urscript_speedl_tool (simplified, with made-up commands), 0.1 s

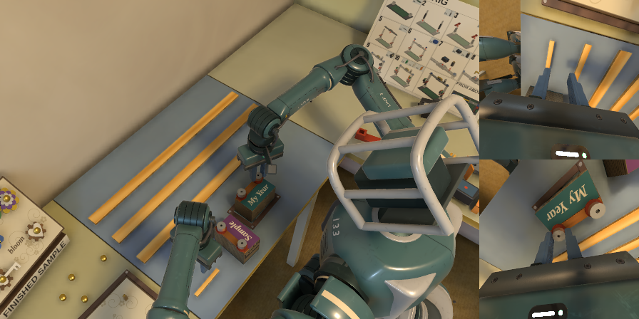R 74 966 703, -1 100 1, -89 0 -45, 22. L -73 970 446, 0 100 0, -80 0 61, 32. Base. Camera 1055, 2 79 61, 100 -3 0

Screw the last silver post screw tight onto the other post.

right: speedl(in_tool([0.006, -0.006, 0.001, 0.01, 0.00, 2.15]), a=5)
right: rq_move(219)
left: speedl(in_tool([0.000, 0.000, 0.000, 0.00, 0.00, 0.00]), a=5)
left: rq_move(181)
set_base([0.000, 0.000, 0.00])
